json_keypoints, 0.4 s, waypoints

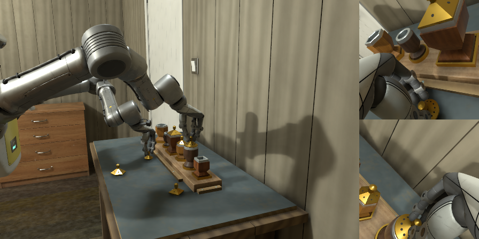R 747 -96 989, 2 -1 -100, 97 26 2, 6, tips 16 37 134, 26 60 135, 6 58 135, -11 46 60. L 633 138 874, 0 0 -100, -71 -71 0, 17, tips 15 -32 134, 26 -64 136, 7 -67 135, -11 -43 71. Base. Camera 335 -1102 1295, 33 92 -21, 94 -34 -1
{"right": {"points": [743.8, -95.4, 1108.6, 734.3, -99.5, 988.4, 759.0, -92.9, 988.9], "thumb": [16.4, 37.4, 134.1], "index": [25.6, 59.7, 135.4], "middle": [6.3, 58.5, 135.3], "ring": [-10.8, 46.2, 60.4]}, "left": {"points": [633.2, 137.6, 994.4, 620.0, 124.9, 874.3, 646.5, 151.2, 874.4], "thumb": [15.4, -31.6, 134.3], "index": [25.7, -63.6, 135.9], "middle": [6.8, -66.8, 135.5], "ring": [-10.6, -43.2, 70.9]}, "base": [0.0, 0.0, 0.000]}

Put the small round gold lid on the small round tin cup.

{"right": {"points": [743.9, -95.4, 1108.4, 737.1, -98.7, 988.3, 756.4, -93.6, 988.7], "thumb": [12.4, 45.5, 131.2], "index": [25.1, 54.8, 133.8], "middle": [6.2, 56.3, 134.4], "ring": [-10.8, 46.4, 61.0]}, "left": {"points": [632.3, 137.5, 991.8, 624.7, 130.1, 871.8, 640.3, 145.7, 871.9], "thumb": [16.8, -39.1, 134.3], "index": [25.7, -54.6, 135.0], "middle": [6.8, -58.6, 135.6], "ring": [-10.6, -43.9, 70.2]}, "base": [0.0, 0.2, 0.000]}
